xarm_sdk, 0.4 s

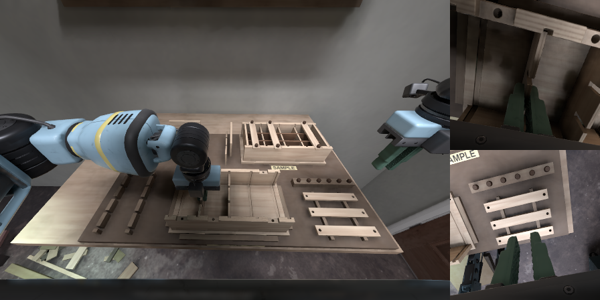R 388 -361 1107, 0 0 -100, -2 -100 0, 16. L 388 68 954, 0 0 -100, -1 -100 0, 5. Base. Head 0 45. Camera 169 0 1368, 71 0 -71, 0 -100 0
right.set_servo_cartesian([387.5, -361.2, 1107.3, -180.0, 0.0, -1.2])
right.set_gripper_position(122)
left.set_servo_cartesian([388.3, 68.4, 954.0, -179.7, 0.0, -0.9])
left.set_gripper_position(37)
base.move(0.0, 0.0, 0.0)
head.move(0.1, 44.9)

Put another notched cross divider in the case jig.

right.set_servo_cartesian([398.2, -345.5, 1103.9, -180.0, -0.5, -1.2])
right.set_gripper_position(211)
left.set_servo_cartesian([388.2, 68.3, 954.5, -179.7, 0.0, -0.8])
left.set_gripper_position(122)
base.move(-0.1, -0.1, 0.0)
head.move(0.2, 44.8)
